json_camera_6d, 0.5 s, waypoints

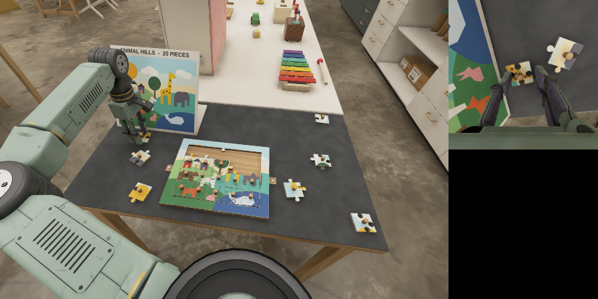R -286 -55 707, 0 66 75, -28 72 -63, 43. Base. Camera 531, 0 -66 -75
{"arm": {"position": [-0.286, -0.055, 0.707], "rotation": [0.960, 0.208, -0.186, -0.279, 0.722, -0.633], "gripper": 0.043}, "base": [0.000, 0.000, 0.000]}

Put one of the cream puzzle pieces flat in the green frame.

{"arm": {"position": [-0.287, -0.052, 0.710], "rotation": [0.959, 0.214, -0.188, -0.285, 0.724, -0.629], "gripper": 0.000}, "base": [0.000, 0.000, 0.000]}
